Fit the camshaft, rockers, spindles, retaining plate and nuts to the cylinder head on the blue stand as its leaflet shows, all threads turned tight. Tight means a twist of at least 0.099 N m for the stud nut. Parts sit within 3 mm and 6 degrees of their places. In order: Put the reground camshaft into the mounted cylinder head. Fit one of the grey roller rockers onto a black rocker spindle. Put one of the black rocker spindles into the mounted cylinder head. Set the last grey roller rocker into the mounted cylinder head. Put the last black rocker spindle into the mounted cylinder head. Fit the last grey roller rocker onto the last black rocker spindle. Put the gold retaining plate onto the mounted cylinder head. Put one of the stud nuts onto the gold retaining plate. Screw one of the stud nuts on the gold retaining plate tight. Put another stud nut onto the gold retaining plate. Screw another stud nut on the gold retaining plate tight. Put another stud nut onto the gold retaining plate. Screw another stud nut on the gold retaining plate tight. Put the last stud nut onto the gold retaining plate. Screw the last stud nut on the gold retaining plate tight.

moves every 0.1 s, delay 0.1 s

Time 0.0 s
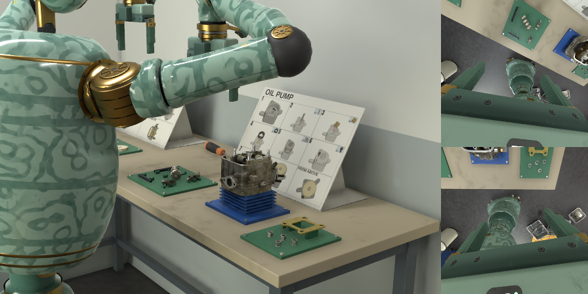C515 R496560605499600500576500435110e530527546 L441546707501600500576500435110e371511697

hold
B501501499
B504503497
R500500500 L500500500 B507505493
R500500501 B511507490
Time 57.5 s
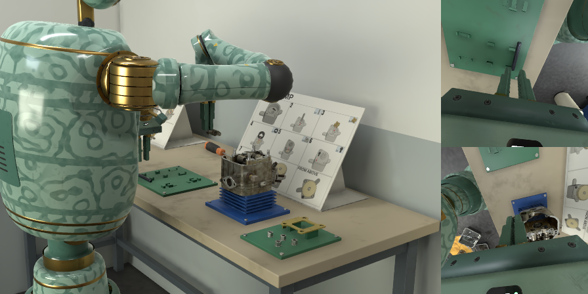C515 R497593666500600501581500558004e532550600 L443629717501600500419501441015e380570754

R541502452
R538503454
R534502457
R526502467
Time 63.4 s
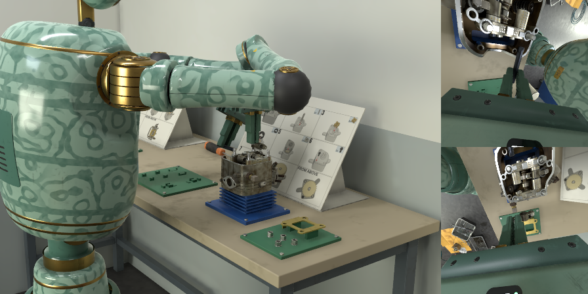C515 R520594637500600500581500558004e534549567 L502607670460587471430450449009e456559711

L501507499
hold
hold
hold
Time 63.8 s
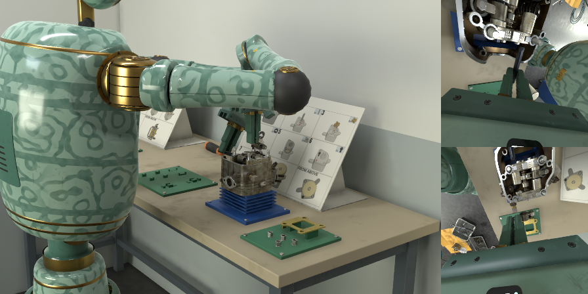C515 R520594637500600500581500558004e534549567 L503610670460587471430451449009e456560711

L500499499
L500499498
hold
hold
hold
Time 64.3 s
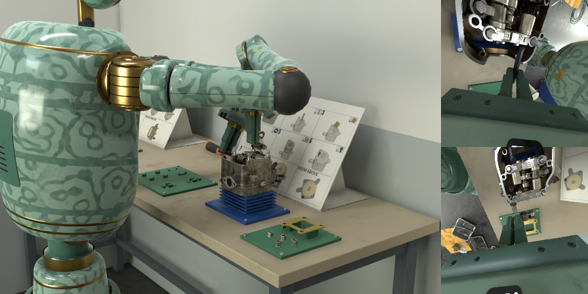C515 R520594637500600500581500558004e534549567 L503610669460587471430451449009e456560710

L500500499500500501500
L501500497
L503499495
L503499495
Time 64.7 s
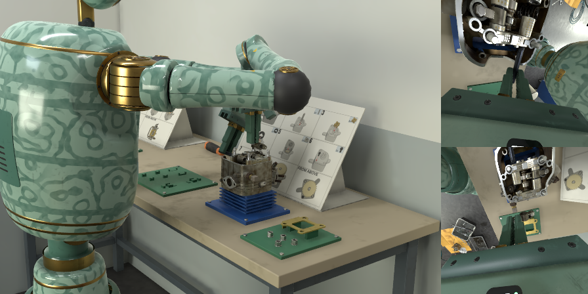C515 R520594637500600500581500558004e534549567 L504610669459587471430450449009e457560708

L503499494499499500500
L504499492
L500500499500500500500
L500499499
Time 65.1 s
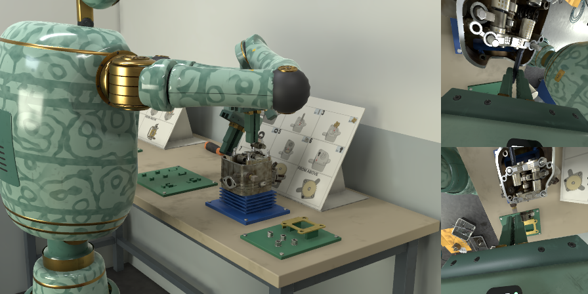C515 R520594638500600500581500558004e534549568 L504610669458586472430450449009e458560707

hold
hold
hold
hold
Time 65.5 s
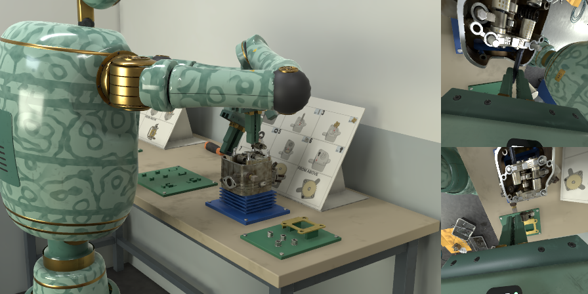C515 R520594637500600500581500558004e534549567 L504610669458587472430450449009e458560707

L500499498499499500500
L500499497
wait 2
L501500497
hold
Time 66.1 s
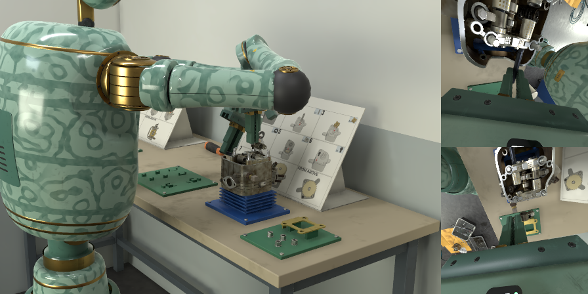C515 R520594638500600500581500558004e534549567 L504610669459586471431450449009e458560707

L501498497
hold
L500498496
hold
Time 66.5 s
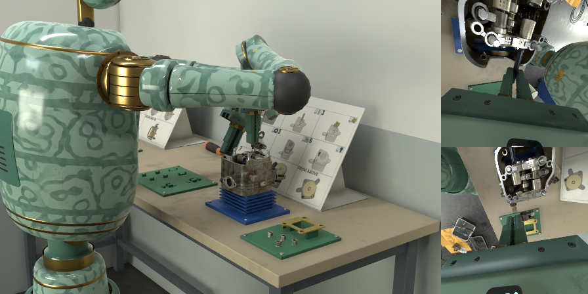C515 R520594638500600500581500558004e534549567 L504610669458586472431450448009e458560707

L499499496
hold
L500500496
L500501496
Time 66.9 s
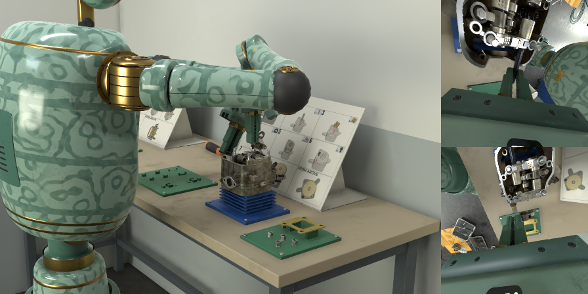C515 R520594638500600500581500558004e534549567 L504610668459586471431450448009e458560708

L501501497
L502501498
L499499499499500499500
L499499499
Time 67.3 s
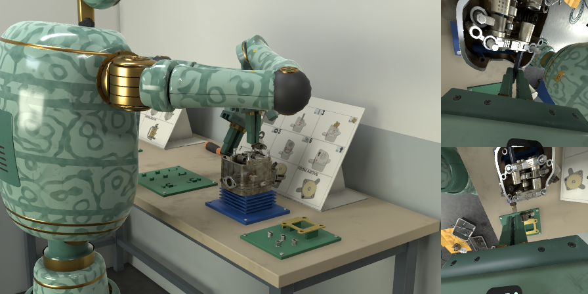C515 R521594637500600500582500558004e534549567 L504610667459586471430449449009e458560708

L500499498
L501499497
L501499497
L501499498
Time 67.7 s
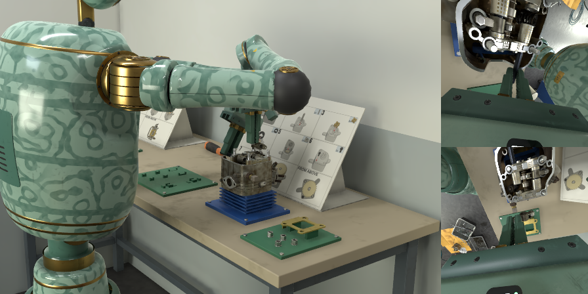C515 R521594637500600500581500558004e534549567 L504610667459587471430450449009e458560707

hold
L501499498500499499500
hold
L501500498
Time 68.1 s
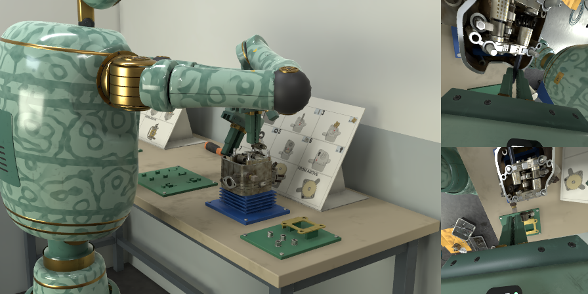C515 R520594637500600500581500558004e534549567 L505610666460587471430450448009e458560706

L501500498
L501499498
L501499498
L501499498499499500500
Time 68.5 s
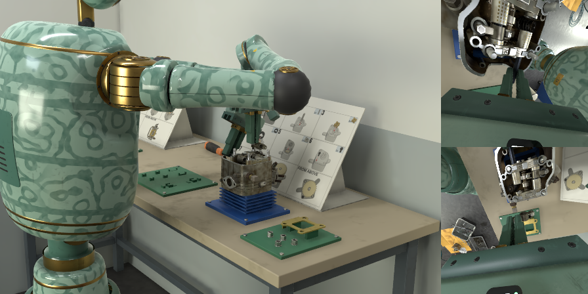C515 R520594637500600500581500558004e534549567 L506610665460587470430450448009e459560705

L501499498
L501499498
L501499498
L501499498
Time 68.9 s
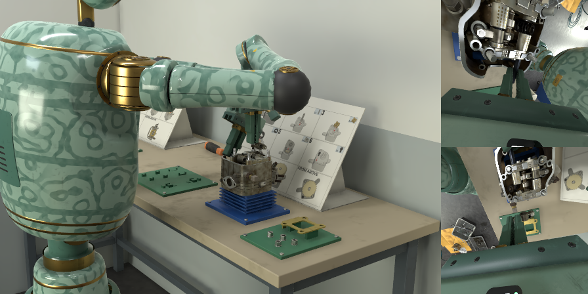C515 R520594637500600500581500558004e534549567 L506610664460586469431450448009e459560704

L501499498
L501499498
L501499498499500499500
L501499498
